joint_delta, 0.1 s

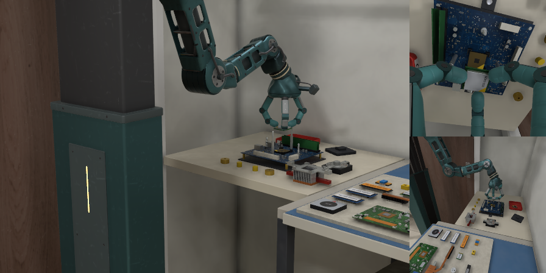R joints -3 15 92 -17 -71 -155, 525 -9 93, -1 0 -100, -93 37 0, 33, tips 0 -24 136, 21 12 136, -22 12 136. Torso joints 768. Base. Camera -990 -1037 496, 73 64 -23, 66 -75 -1

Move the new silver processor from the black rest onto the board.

R501491426494579525485t500501500i496499498m503500499
